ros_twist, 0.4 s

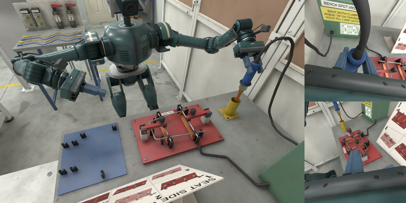R 488 -234 268, 34 85 -41, 93 -37 0, 0. L 607 366 284, 82 -22 -53, -26 -96 -1, 33. Base. Camera 940 -232 635, -65 28 -70, 39 92 0

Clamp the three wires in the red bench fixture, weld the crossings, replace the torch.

right_twist: {linear: {x: 0.000, y: 0.000, z: 0.000}, angular: {x: 0.00, y: 0.00, z: 0.00}}
right_gripper: {position: 0.000}
left_twist: {linear: {x: -0.002, y: 0.001, z: -0.139}, angular: {x: 0.00, y: 0.00, z: 0.00}}
left_gripper: {position: 0.000}
cmd_vel: {linear: {x: 0.000, y: 0.000}, angular: {z: 0.000}}
